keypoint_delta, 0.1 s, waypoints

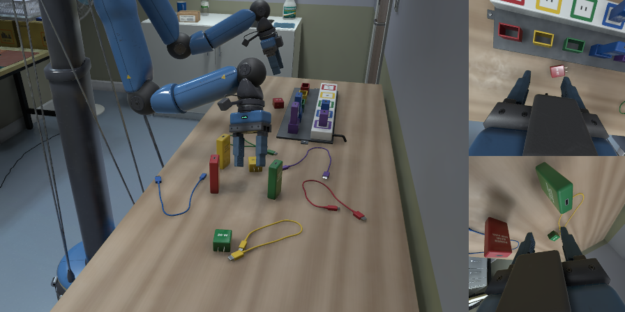R 39 517 925, -2 85 -53, 81 -30 -51, 54. L 168 489 1610, 33 94 -9, -24 0 -97, 63. Base. Camera 1478, 0 48 88, 100 0 0

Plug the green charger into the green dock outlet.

R475530423481472460499488488 L500500500501499501501499501 B500500500
